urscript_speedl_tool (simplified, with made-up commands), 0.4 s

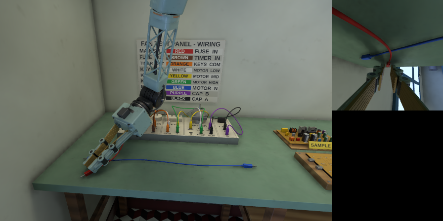R -239 383 495, -55 50 -67, 77 0 -64, 20. Base. Camera 416, 0 36 93, 100 -1 0

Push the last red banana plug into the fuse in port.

speedl(in_tool([0.016, 0.001, 0.013, 0.00, 0.00, 0.00]), a=5)
rq_move(226)
set_base([0.000, 0.000, 0.000])
